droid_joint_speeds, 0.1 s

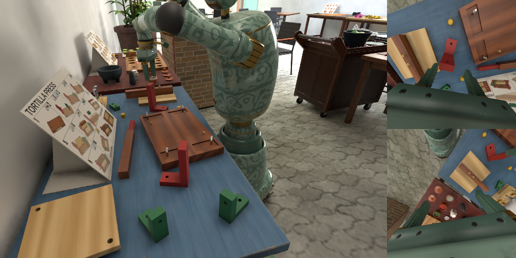R joints 153 53 -97 114 -100 136 -132, 374 -239 352, 0 1 -100, 56 83 1, 110. L joints 130 17 -105 99 143 -96 82, 473 34 181, -1 0 -100, 40 92 0, 62. Torso joints 222. Base. Camera 446 1053 483, -14 -85 -51, -98 18 -3

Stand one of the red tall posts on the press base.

[0.00, 0.01, 0.00, 0.00, -0.01, 0.00, -0.01, 0.00, -0.12, -0.06, -0.04, -0.01, -0.16, 0.11, 0.01, 0.43, 0.000, 0.000, 0.000, 0.00]
